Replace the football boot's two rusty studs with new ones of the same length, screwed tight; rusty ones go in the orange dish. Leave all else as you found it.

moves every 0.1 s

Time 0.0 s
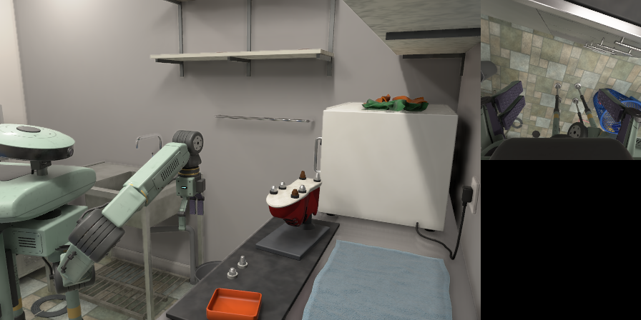C512 R464600509500600500480500402120e420582443

hold
R500498500
R500494500e500494500
R500489500e500488500
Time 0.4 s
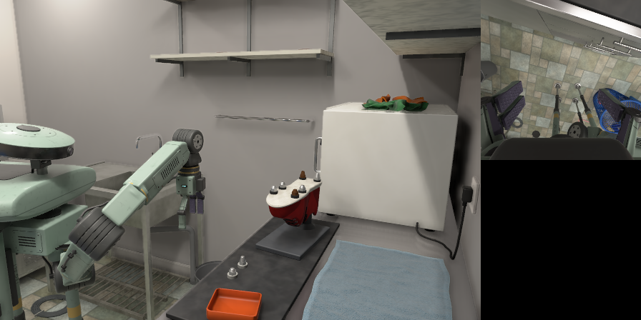C512 R464599509500600500480500402120e420581444

R500483500e500482499
R500479500e500479500
R500474500e500477502
R500475500e500478502
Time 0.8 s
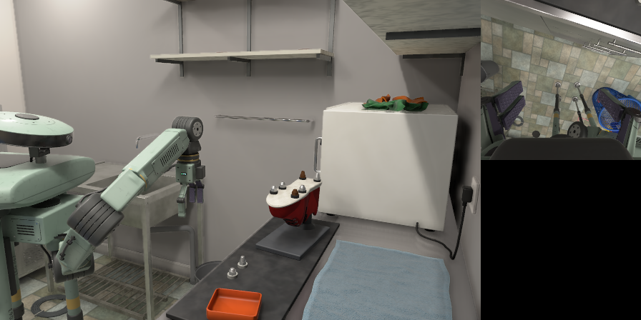C512 R464588509500600500480500402120e420573444

R500477500e500479501
R500479500e500479500
R500481500e500480499
R500480500e500479499
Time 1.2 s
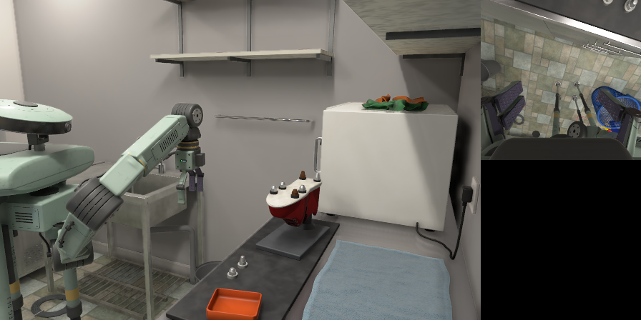C512 R464579509500600500480500402120e420564444

R500479500e500479500
R500478500e500479500
R500479500e500479500
R500479500e500479500
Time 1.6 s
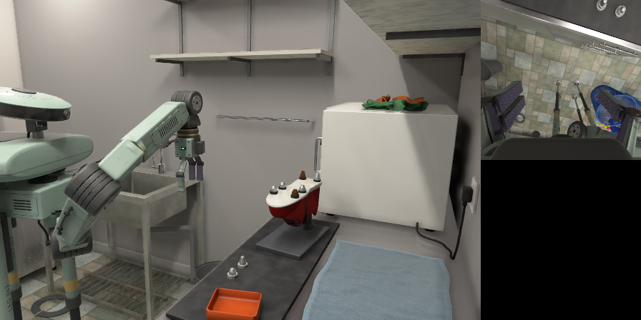C512 R464571509500600500480500402120e420555444

R500480500e500479500
R500481500e500480499
R500479500e500479500
R500478500e500478500
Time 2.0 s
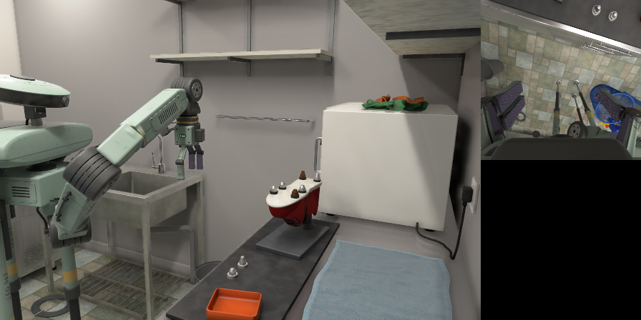C512 R464561509500600500480500402120e420546444

R500479500e500479500
R500481500e500480500
R500481500e500480499
R500485500e500481497
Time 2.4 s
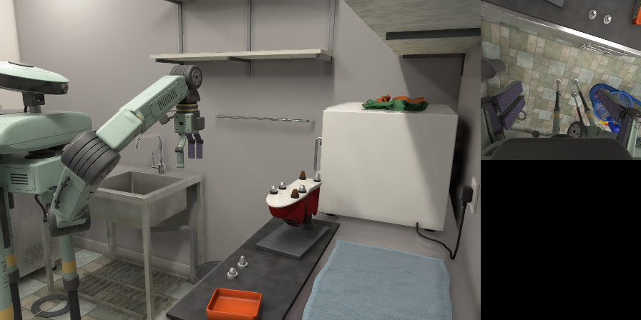C512 R464553509500600500480500402120e420537444

R500491500e500488498
hold
hold
hold
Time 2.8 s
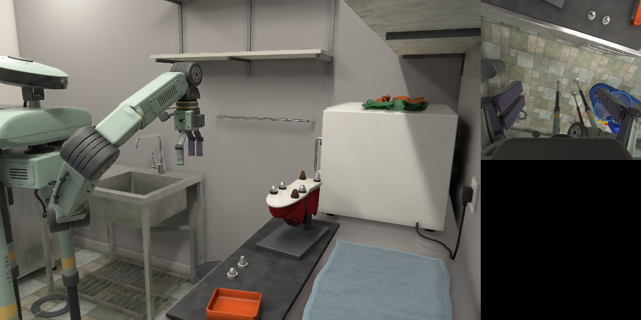C512 R464552509500600500480500402120e420534443

hold
hold
B502500500
B511500500
B526500500
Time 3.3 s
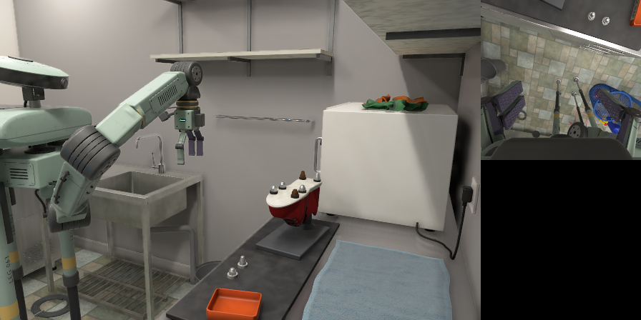C512 R465551509500600500480500402120e422534443

B541500499
B552500499
B556500499
B554500499
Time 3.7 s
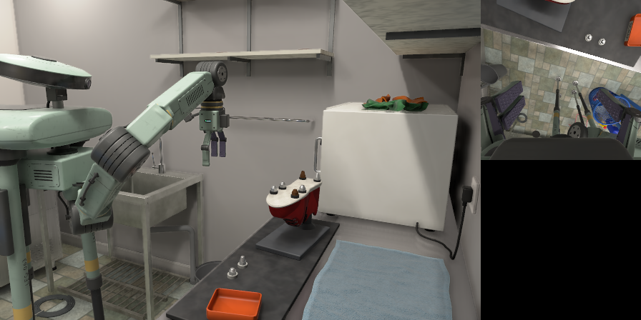C512 R485551505500600500480500402120e441534439

B545500499
B532500499
B516500500
hold
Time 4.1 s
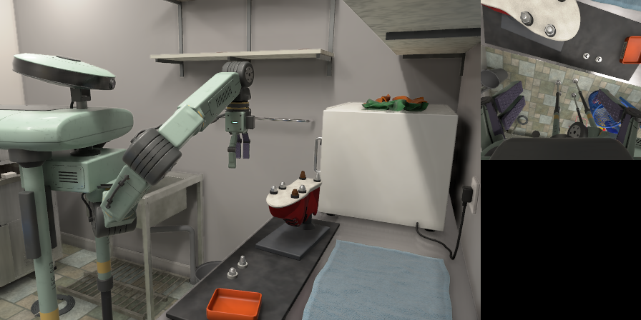C512 R501552501500600500480500402120e456534436

hold
hold
hold
hold
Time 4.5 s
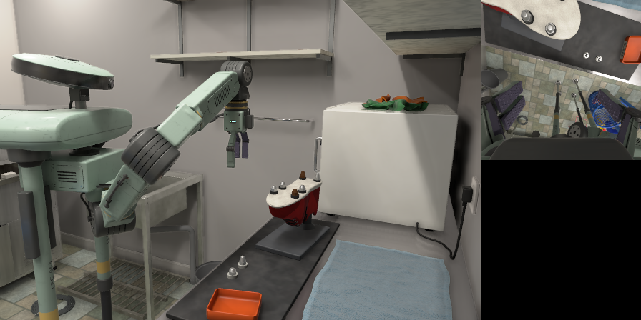C512 R499551502500600500480500402120e455534436

hold
R502500500500508500460e501500500
R506501499500516500460e502500501
R509502498500525500460e502500502
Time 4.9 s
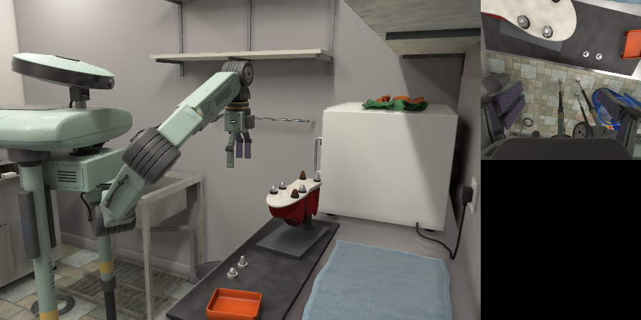C512 R501552502500600500469500405117e456534436

R510502497500531500460e503501502
R512502497500537500460e504501502
R514502497500541500460e505501503
R514502498500543500460e505501503
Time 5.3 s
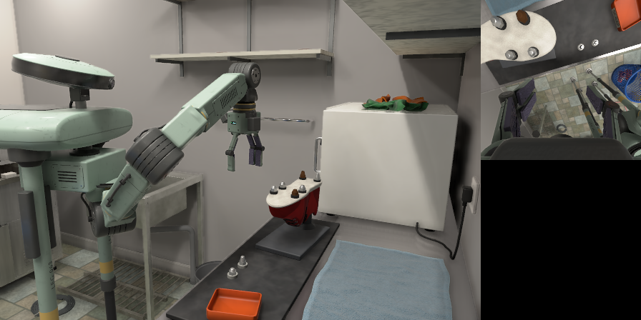C512 R506552500500600500426500432084e457534437

R514503497500543500460e505501503
R514503497500543500460e504501503
R514503497500543500461e504501503
R514502497500543499500e505501504
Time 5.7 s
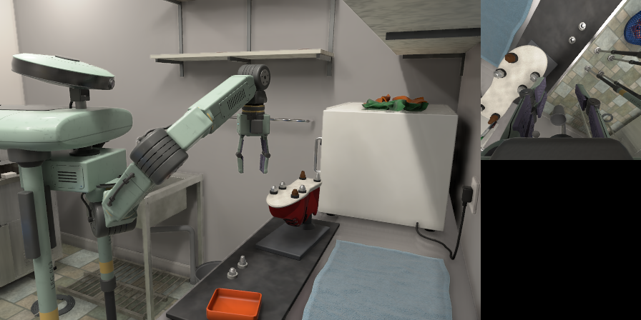C512 R511554499499600500401499488048e459535439

R514502497500543499500e505501503
R513503497500542500500e505501504
R514502497500542500500e505500504
R514502497500543500500e505501504
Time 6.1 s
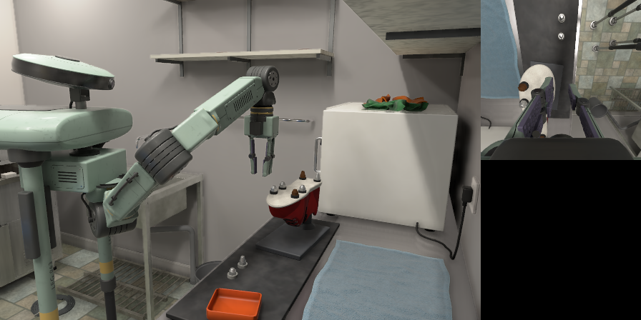C512 R517555498500600500409499542027e462535440

R514502498500543500500e505501504
R514503497500543500500e505501504
R514503497499542500500e505500505
R513503497499542500500e505501505
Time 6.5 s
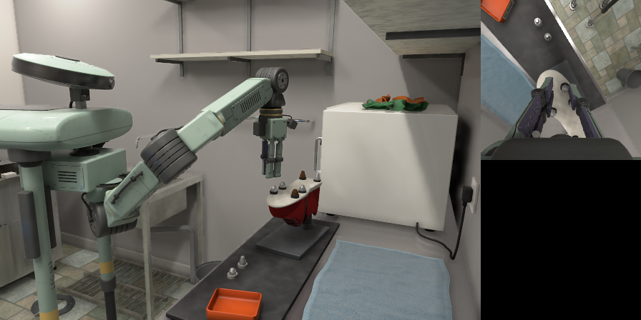C512 R523556496499600500452499588027e464535442

R513502498500542499500e505501504
R514502497500544499500e505501504
R514503497500542500500e505501505
R514503497500543500500e506501506
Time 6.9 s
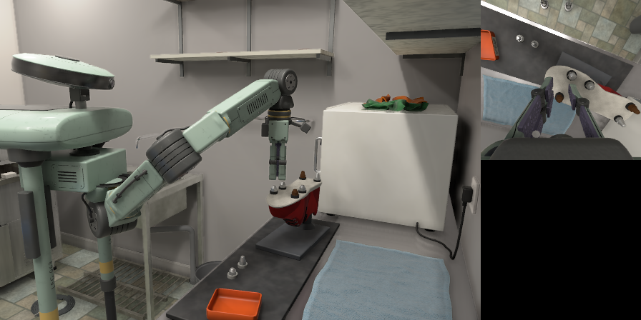C512 R528557495500600500512500599027e466536444

R514502497500543500500e506501506
R513502498500542500500e506501506
R514503497499542500500e505501506
R514503497499541499500e505500506
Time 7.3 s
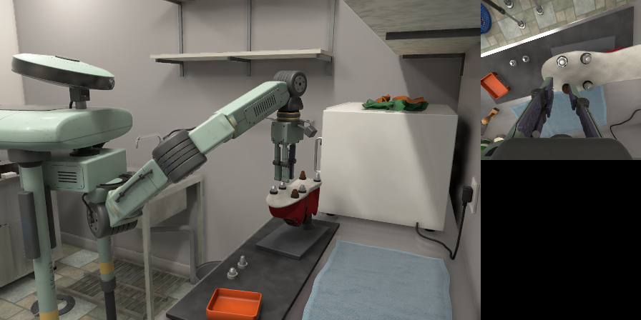C512 R535558494499600500573500568027e469536447

R513502497500540499500e505501505
R511502498500537500500e505501505
R510503498500532500500e504501505
R508503498500526500500e502500503
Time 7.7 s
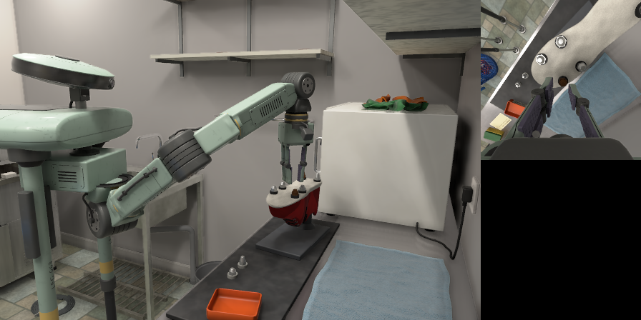C512 R540559493500600500598500521027e471537449

R506503498500521500500e502500502
R504502499500515500500e501500501
R503502500500510499500e501501500
R502501500500506499500
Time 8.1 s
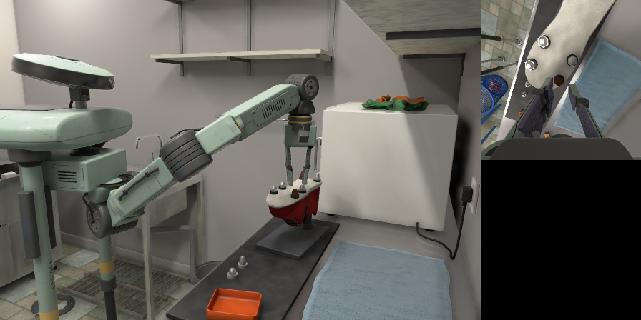C512 R542560492500600500600500497027e472537450

hold
hold
hold
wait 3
R497506502
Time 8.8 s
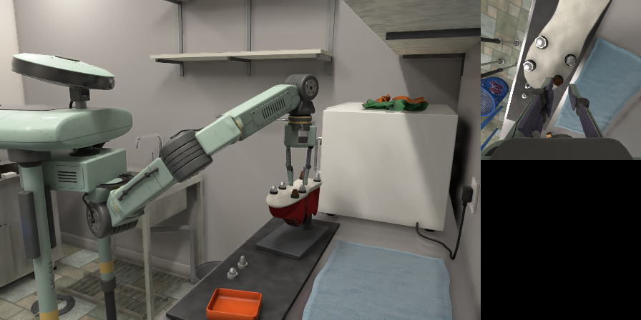C512 R542560492500600500600500495027e472537450

R494512503
R496515501500499501500
R499514500
R500511500
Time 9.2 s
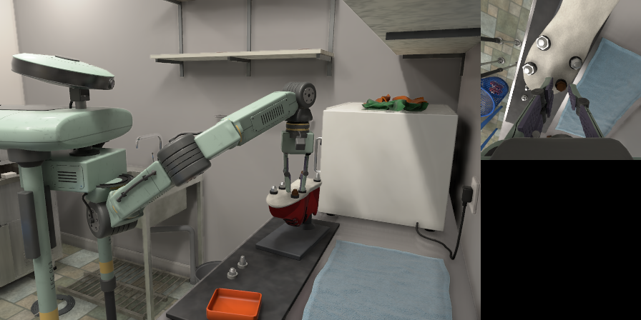C512 R541566493500600500600500496027e471539447

R500508500
hold
hold
hold
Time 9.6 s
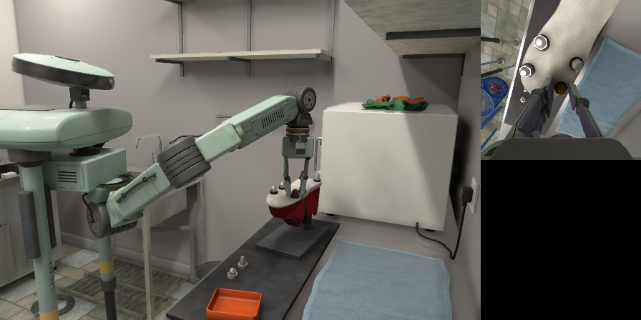C512 R541568493500600500600500496027e471540446

R500500500499500500473
hold
R500500500500500500500
hold
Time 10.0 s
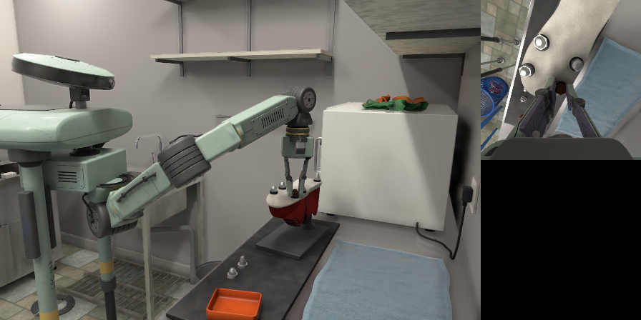C512 R541568493500600500600500496017e471539446

hold
hold
hold
hold
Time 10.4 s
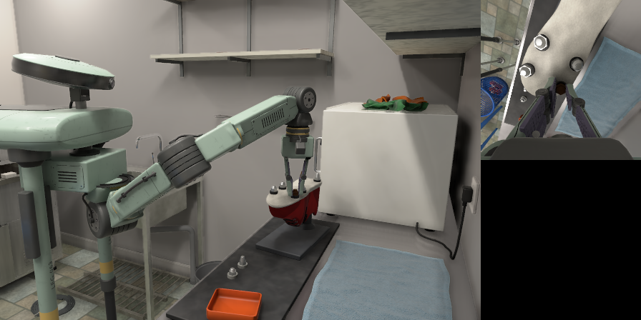C512 R541568493500600500600500496017e471539446

hold
hold
hold
hold
R500500500500497500500
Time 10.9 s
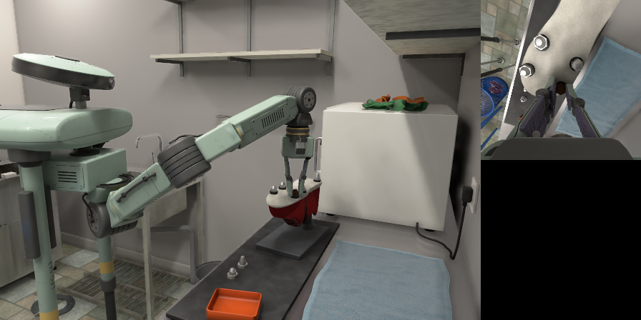C512 R541568493500600500600500496016e471539446

R500500500500492500500
R500500500500485500500
R500500500500479500500
R500500500500470500500
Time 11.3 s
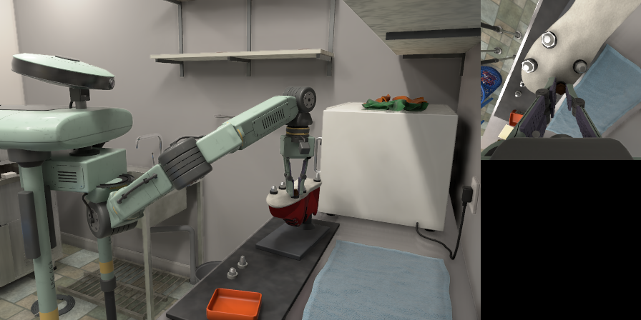C512 R541568493500600500599501511016e472541446

R500500500500462500500
R500500500500455500500
R500500500500450500500
R500500500501447500500
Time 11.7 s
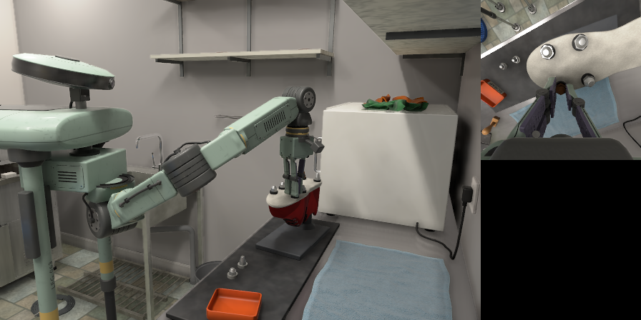C512 R541568493500600499577501563016e474544445

R500500500500445500500
R500500500500445500500
R500500500500447500500e502503500
R500500500500446500500e499499500
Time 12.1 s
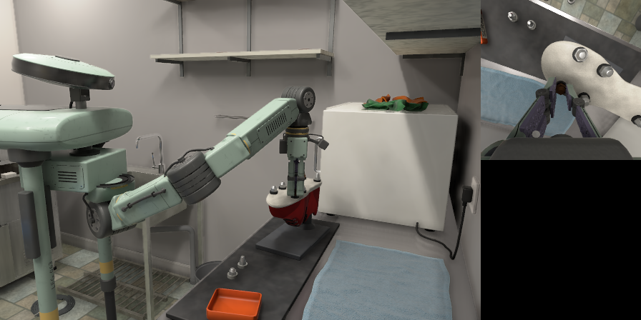C512 R541568493500600499499501600016e476548445

R500500500500447500500e500499500
R500500500500446501500e500500500
R500500500500446500500e501500500
R500500500500445500500e500500500
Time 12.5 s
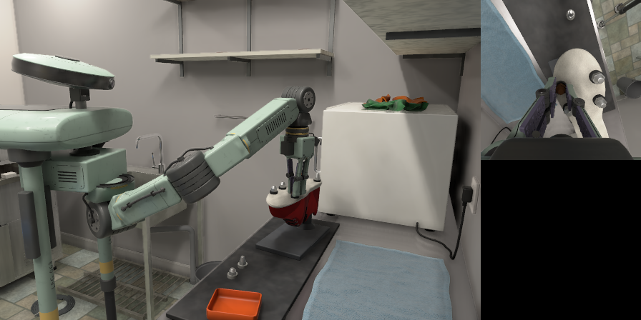C512 R541568493500600500437500578016e476548445

R500500500500445500500e500500500
R500500500500446500500e500500500
R500500500500446500500e500500500
R500500500500446500500e502500501
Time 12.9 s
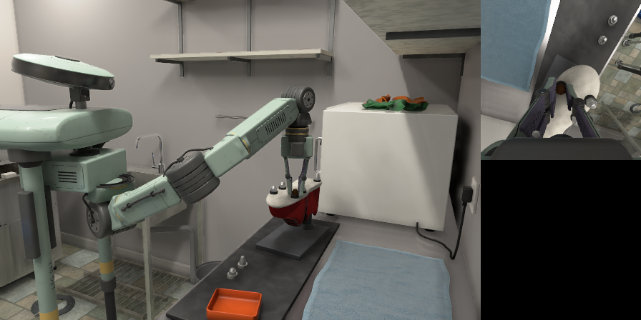C512 R541568493501600500400501509016e476548445

R500500500500446500500e501500501
R500500500500446500500e501499501
R500500500500446500500e501499501
R500500500500446500500e500499500
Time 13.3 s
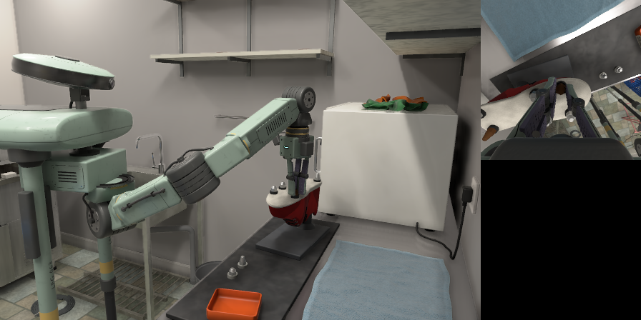C512 R541568493500600501423501436016e476548445

R499500500500446500500e501499501
R499500500500446500500e500499501
R499500500500447500500e500499501
R499500500500452500500e500499500
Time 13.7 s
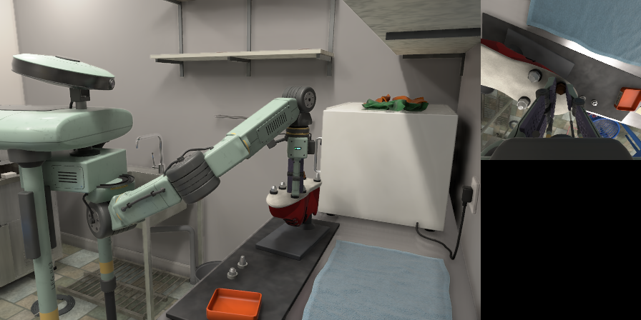C512 R541568493500600501500501400016e476548445

R500500500500457500500e500499500
R500500500500468500500
R499500500500478500510
R499500500500489500507
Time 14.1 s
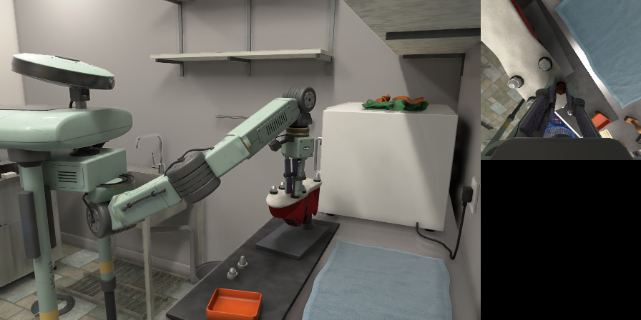C512 R541568493500600500545500411016e476548445

Re498497500
hold
R500499500500500500500
hold
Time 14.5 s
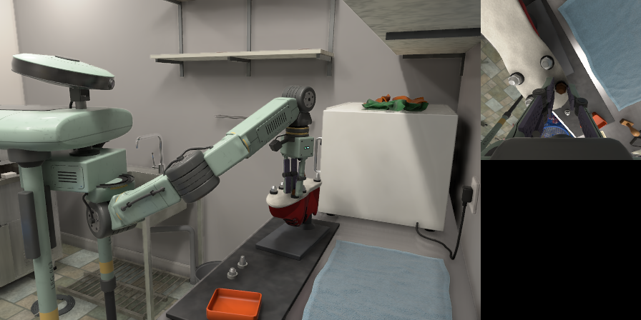C512 R541568493500600500550500413023e476547445

hold
R500500500500514500500
R500500500500530500500
R500500500500543500500
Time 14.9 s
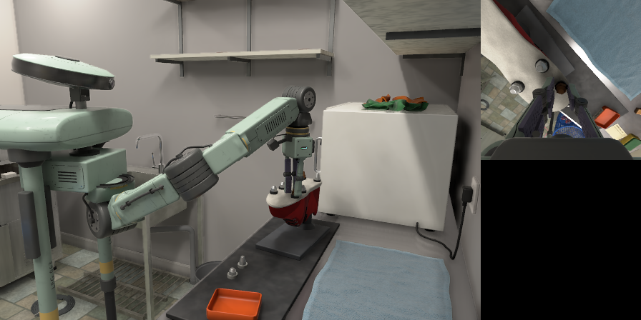C512 R541568493500600500524500403023e475546445

R500500500500549500500
R500500500500552500500
R501500500500554500500
R500500500500554500500
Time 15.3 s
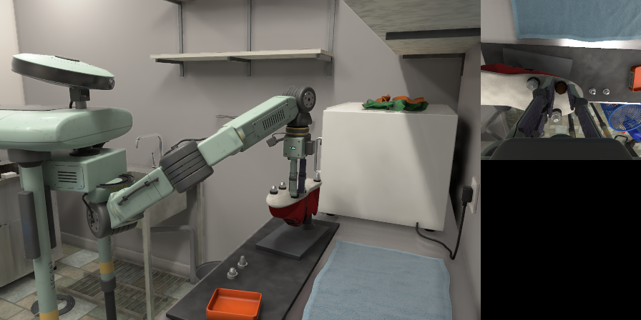C512 R541568493500600500459500409023e472542445

R500500500500554500500e496494501
R500499500500553500500
R500500500500554500500e499499500
R500500500500554500500e500500499
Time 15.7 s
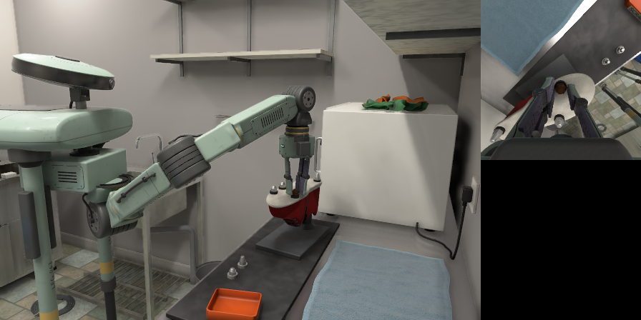C512 R541567493500600500407500464023e471539446

R500500500500552500500e499499499
R500500500500553500500e500500500
R500500500500553500500e500500500
R500500500500554500500e501503499
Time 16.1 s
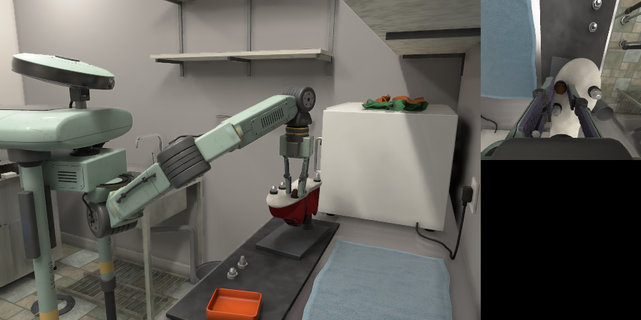C512 R541568493500600500408500539023e471540446

R500500500500554500500
R500500500500553500500e501501500
R500499500500554500500
R500500500500553500500e501501501
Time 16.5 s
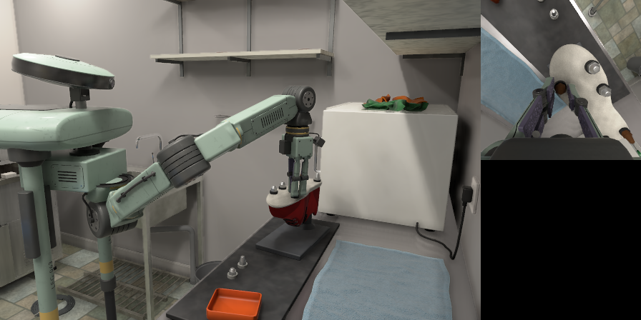C512 R541567493500600500462500593023e471539446

R500500500499553500500e501501501
R501500500500553500500e502503500
R500500500500554500500e500500500
R500500500500553500500e499498501
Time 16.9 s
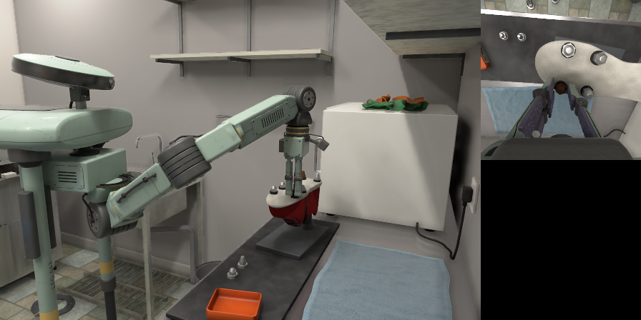C512 R541568493500600500547500588023e471540446

R500500500500553500500e500500500
R500500500500552500500
R500500500500553500500e501502499
R500499500500547500500
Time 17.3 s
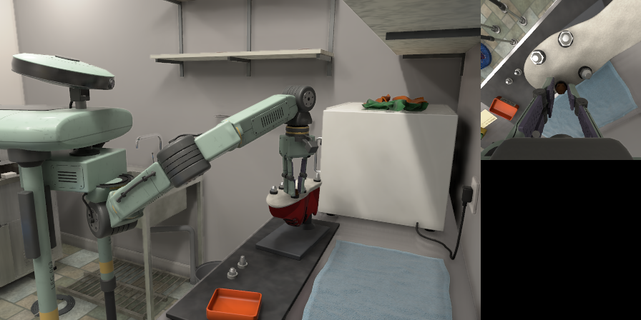C512 R541567493500600500595500532023e471539446

R500501500500539500500e499499500
R500500500500528500500e501502500
R500500500500518500488e505507499
hold
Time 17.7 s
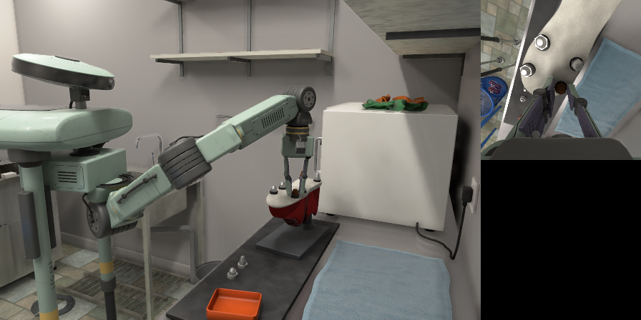C512 R541567493500600500600500495020e472540446

R500500500500500500500
R500500500500493500500
R500500500500487500500
R500500500500477500494
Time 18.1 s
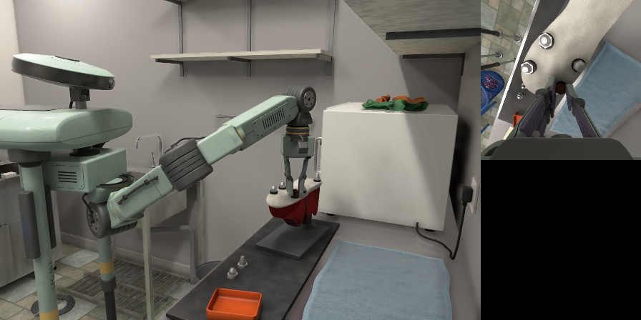C512 R541567493500600500600500505017e472541446

R500500500500467500500
R500500500500456500500
R500500500500448500500
R500500500500445500500
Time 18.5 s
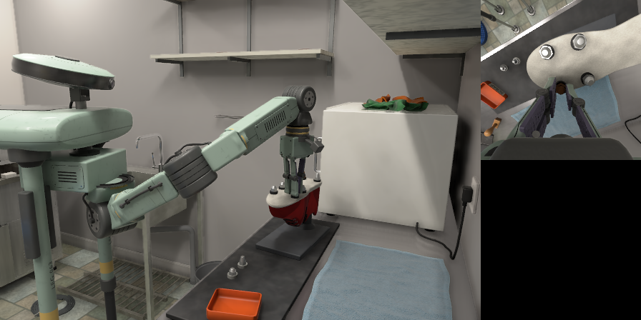C512 R541567493500600500573500569017e475545445

R500500500500445500500
R500500500500444500500e503505499
R500500500500444500500e500501499
R500500500500444500500e500500500
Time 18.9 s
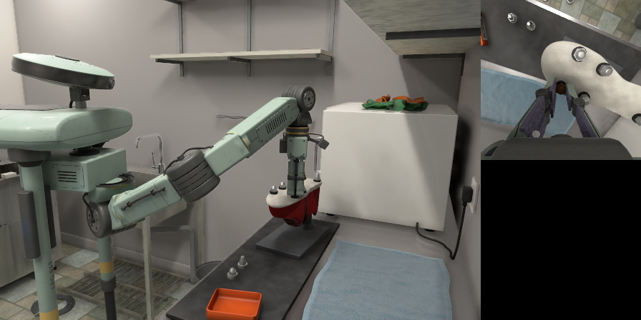C512 R541567493500600499501501600017e476547445

R500500500500443500500e500501500
R500500500500443500500e500500500
R500500500500444500500e500500499
R500500500500444500500e500500500
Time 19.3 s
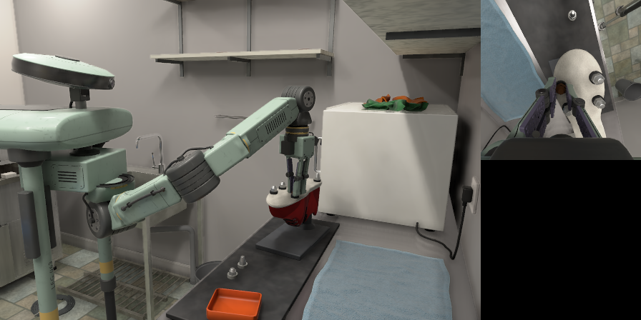C512 R541567493500600500435501576017e476547445

R500500500500444500500e500500500
R500500500500444500500e500500500
R500500500500443500500e501500500
R500500500500443500500e500500500
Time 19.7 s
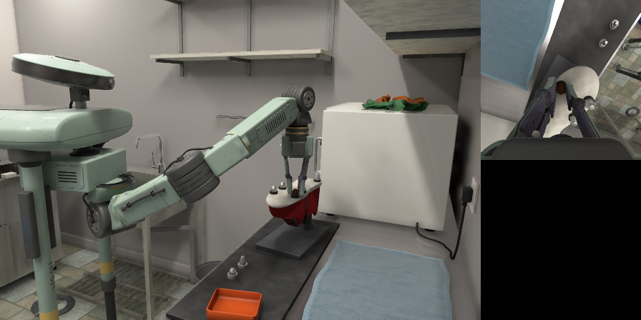C512 R541567493501600500400501493017e476547445

R500500500500444500500e500500500
R500500500500444500500e500499500
R500500500500443500500e502500501
R500500500500445500500e501500501
